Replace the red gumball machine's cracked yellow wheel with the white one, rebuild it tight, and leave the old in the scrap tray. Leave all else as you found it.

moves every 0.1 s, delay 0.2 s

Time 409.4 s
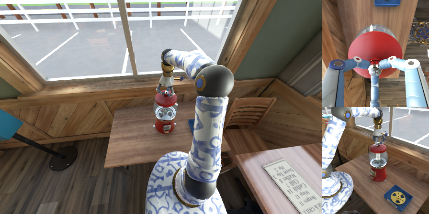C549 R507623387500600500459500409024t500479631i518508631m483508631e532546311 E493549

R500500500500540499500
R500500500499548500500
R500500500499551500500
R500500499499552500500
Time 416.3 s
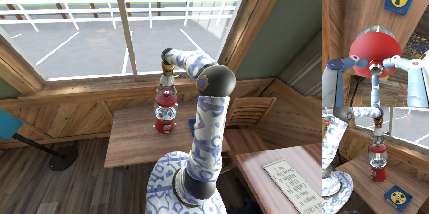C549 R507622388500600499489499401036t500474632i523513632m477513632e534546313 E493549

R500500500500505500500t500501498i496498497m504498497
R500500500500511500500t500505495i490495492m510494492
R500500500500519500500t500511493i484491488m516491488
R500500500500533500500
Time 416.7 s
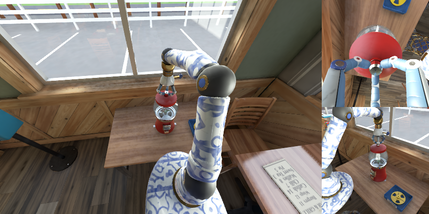C549 R507622388500600500483500401026t500479631i519510632m481511632e534546312 E493549

R500499500500545500500t500509495m514491490
R500499500499551500500t500507496i486494492m512492492
R500499500499551500500t500509495i485493490m514491490
R500499500500552500500
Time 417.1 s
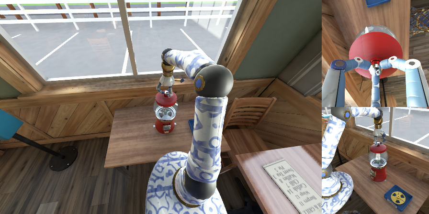C549 R507622388500600500435500424024t500481631i518509631m483511631e532545311 E493549

R500500501500552500500
R500500501499552500500
R500500501499551500500
R500500501500552500500
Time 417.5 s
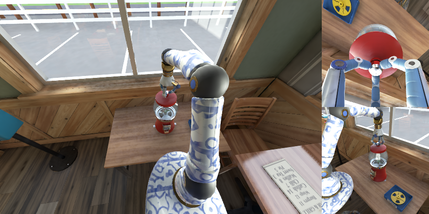C549 R507622388500600500400500493024t500481631i518509631m483511631e528545310 E493549

R500500501500552500500
R500500501500552500500
R500500501500552501500
R500500501500553501500
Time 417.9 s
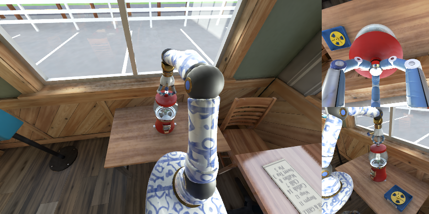C549 R507622388501600500425500566024t500481631i518509631m483511631e525545310 E493549

R500500501500552500500
R500500502500551500500
R500500502500552500500
R500501502500552500500
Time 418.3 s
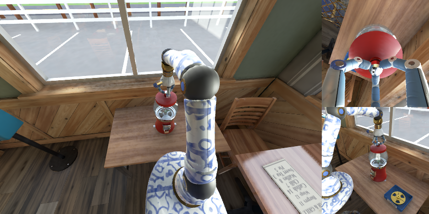C549 R507622387500600500484500599024t500480631i518509631m483511631e522544309 E493549

R501501502500552500500
R501501501500551500500
R501501501500552500500
R501501502500552500500
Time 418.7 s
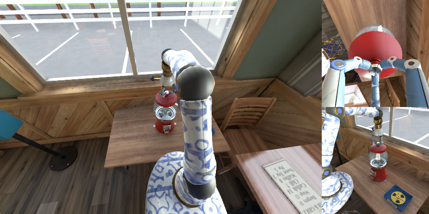C549 R507622388500600500567500575024t500480631i518509631m482510631e519545309 E493549

R501501502500552500500
R501501501500552500500
R501501501500552500500
R501501502500551500500
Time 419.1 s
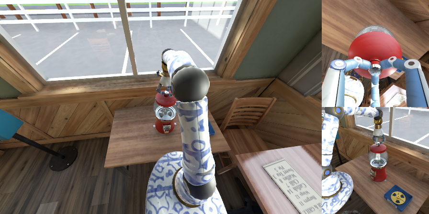C549 R507622388500600500600500505024t500480631i518509631m482510631e515545308 E493549

R501501502500551500500
R501501501500552500500
R501501501499549500500
R501501501499530500500
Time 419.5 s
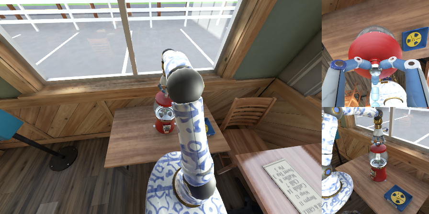C549 R507622388500600501574501433024t500480631i517509631m482510631e512546308 E493549

hold
hold
hold
R501499501t500505498i492497496m508496496
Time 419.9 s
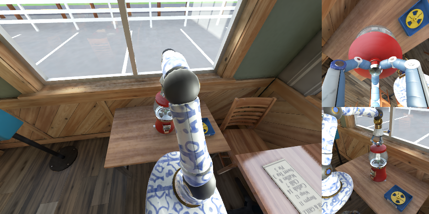C549 R507622388500600500545500411024t500481631i518509631m482510631e510546307 E493549

R501498501500497500500t500499500i499500500m501500500
R501497501500493500500i501500500m499500500
R501497501500488500500t500498500i502500500m499500500
R501498501500477500500t500498499i502500499m499500499
R501499500500465500500t500497500i502501500m499501499
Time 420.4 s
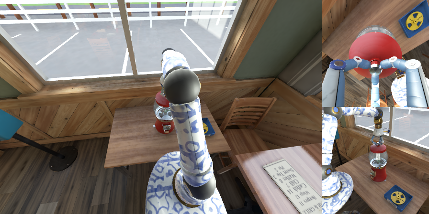C549 R507622388500600500551500414027t500479631i519510632m480511632e510546307 E493549

R500500500500455500500t500497500i502502500m499502499
R500500500501449500500i502501500m499502499
R500500500501447500500
R500500499500446500500m500500499
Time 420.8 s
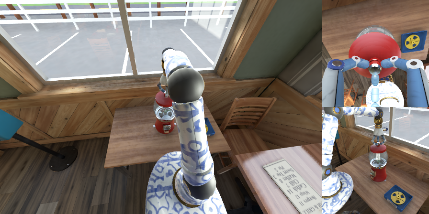C549 R507621388500600500589500455032t500476631i521511632m478512632e512546308 E493549

R500500499500446500500t500499501i501501501m500500501
R500500500500446500500
R501500500500447500500t500499501i501502501m499500501
R501500500500446500500t500499501
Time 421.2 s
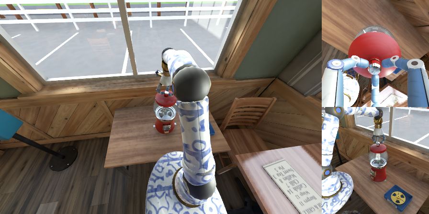C549 R507621388500600500594500534034t500475632i522512632m478513631e516545308 E493549

R500500500500446500500
R500500500500446500500
R500500500500446500500
R500500500500446500500
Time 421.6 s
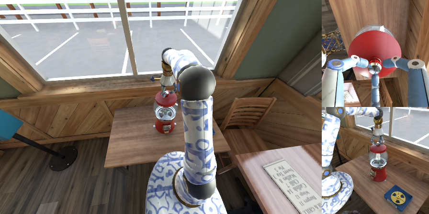C549 R507622388500600500540500592036t500474633i522513632m477513632e519545309 E493549

R500500500500446500500
R500500500500446500500
R500500500500446500500
R500500500500446501500
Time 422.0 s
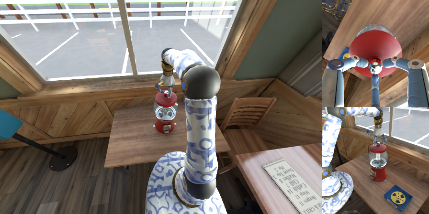C549 R507622388500600500460500592036t500474633i522513632m477513632e522545309 E493549

R500500500500446501500
R500500499501447500500
R500500499501446500500
R500500500500446500500
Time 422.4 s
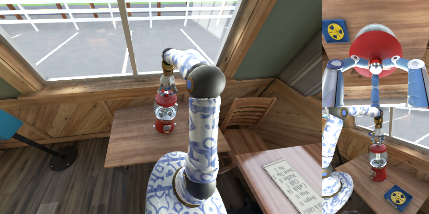C549 R507622388500600500410500543036t500474633i522513632m477513632e526545310 E493549

R500500501500447500500
R500500500501447500500
R500500499501447500500
R500500499501446500500
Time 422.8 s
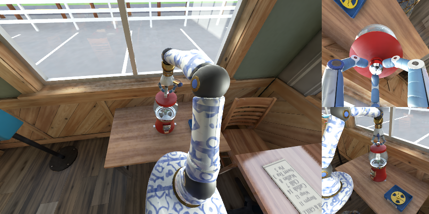C549 R507622388500600500411500455036t500474633i522513632m477513632e529545311 E493549

R500500500500447500500
R501499500500450500500
R500500500500469500500
R500500500501490500500
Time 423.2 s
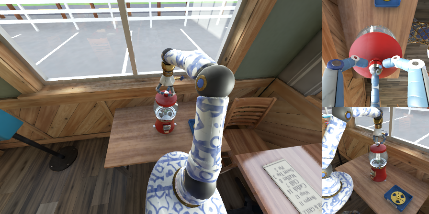C549 R507622388500600500471500404036t500474633i522513632m477513632e533546312 E493549

hold
R500499500500500500500
hold
hold
